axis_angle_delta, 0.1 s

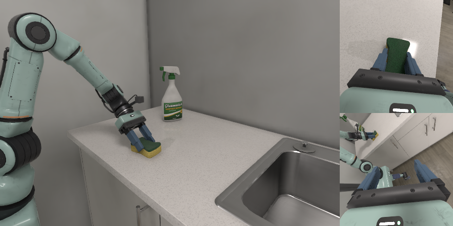R 310 -57 1165, -13 77 -62, 92 -14 -36, 94. L 45 535 938, 68 19 -70, 26 -97 0, 47. Camera 599 220 1255, -76 58 -31, 61 79 -1

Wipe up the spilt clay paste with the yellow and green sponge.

right position: 0.0 0.0 0.0
left position: 1.1 -3.7 -0.1; rotation: -0.42 0.25 -0.87 0.5; gripper: 4.5
